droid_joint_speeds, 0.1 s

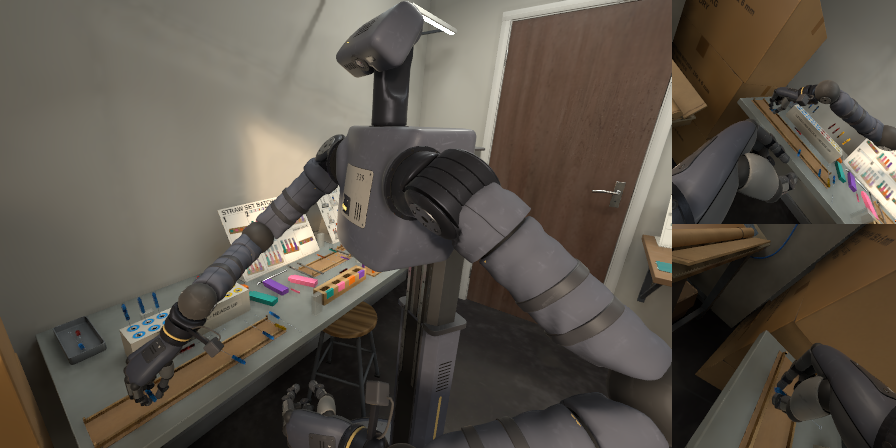R joints 43 16 -71 86 12 -67 38, 558 -13 57, 11 -22 -97, 89 46 0, 0, tips 15 37 125, 16 58 126, 6 44 71, -10 41 64, -21 40 57. L joints -39 45 -1 116 127 -40 -21, 281 163 151, -17 -96 -24, -99 16 5, 6, tips 15 -32 125, 15 -62 125, 7 -44 74, -10 -40 66, -21 -39 59. Torso joints 801. Base. Camera 383 577 603, -34 -88 -32, -94 35 1

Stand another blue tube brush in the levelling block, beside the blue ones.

[0.01, 0.14, 0.16, 0.47, 0.00, -0.36, 0.14, 1.00, 0.000, 0.000, 0.000, 0.000, 0.000, 0.000, 0.000, 0.000, 0.000, 0.000, 0.000, 0.000, 0.000, 0.000, 0.000, -0.01, 0.00, 0.00, 0.00, 0.00, 0.00, 0.00, 0.93, 0.000, 0.000, 0.000, 0.000, 0.000, 0.000, 0.000, 0.000, 0.000, 0.000, 0.000, 0.000, 0.000, 0.000, 0.000, 0.001, 0.000, 0.000, 0.00]
